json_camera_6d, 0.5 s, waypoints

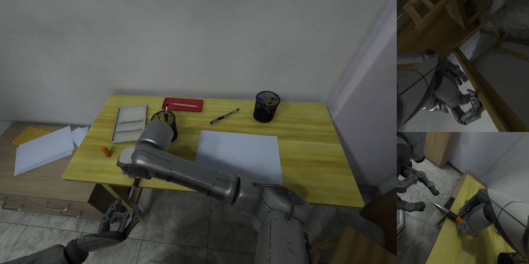R -207 144 684, 6 62 78, -98 -11 16, 9, tips 16 35 134, 25 61 135, 5 61 135, -11 59 131. L -228 231 626, 23 -77 60, -97 -21 10, 34, tips 14 -26 134, 25 -76 135, 7 -76 135, -11 -43 71. Base. Camera 627, -6 -62 -78
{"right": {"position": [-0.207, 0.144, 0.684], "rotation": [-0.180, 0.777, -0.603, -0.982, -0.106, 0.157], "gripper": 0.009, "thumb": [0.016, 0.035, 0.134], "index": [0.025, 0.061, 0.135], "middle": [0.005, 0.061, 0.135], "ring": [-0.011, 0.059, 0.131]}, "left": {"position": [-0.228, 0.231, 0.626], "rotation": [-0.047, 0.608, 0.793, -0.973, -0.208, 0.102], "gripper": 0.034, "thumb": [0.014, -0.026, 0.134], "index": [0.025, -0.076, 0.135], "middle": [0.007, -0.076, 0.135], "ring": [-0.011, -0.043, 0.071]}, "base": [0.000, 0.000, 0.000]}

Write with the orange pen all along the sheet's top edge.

{"right": {"position": [-0.207, 0.145, 0.685], "rotation": [-0.181, 0.776, -0.604, -0.982, -0.106, 0.158], "gripper": 0.000, "thumb": [0.022, 0.076, 0.113], "index": [0.021, 0.039, 0.124], "middle": [0.006, 0.048, 0.129], "ring": [-0.011, 0.061, 0.130]}, "left": {"position": [-0.231, 0.237, 0.622], "rotation": [-0.046, 0.608, 0.793, -0.973, -0.208, 0.102], "gripper": 0.034, "thumb": [0.014, -0.026, 0.134], "index": [0.025, -0.076, 0.135], "middle": [0.007, -0.076, 0.135], "ring": [-0.011, -0.043, 0.071]}, "base": [0.000, 0.000, 0.000]}
